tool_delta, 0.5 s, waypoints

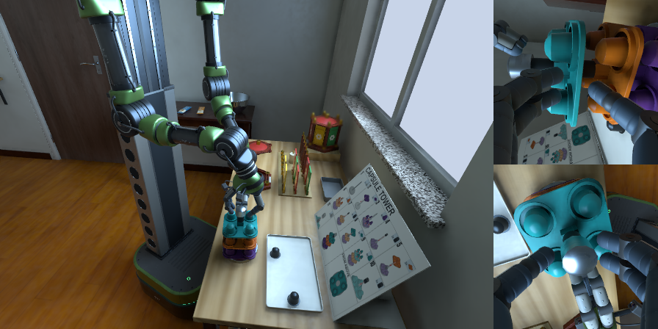R -3 544 602, -17 99 4, -96 -17 23, 41, tips 0 -29 144, 12 28 146, -12 30 146. L -3 605 662, -5 14 -99, 1 99 14, 24, tips 0 21 146, 12 -20 146, -12 -21 146. Base. Camera 722, 1 53 85, 100 -3 0

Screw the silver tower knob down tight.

R500504476500500497502t500498501i500502501m500500501 L500505475500500500503t500501500i500498500m500500500
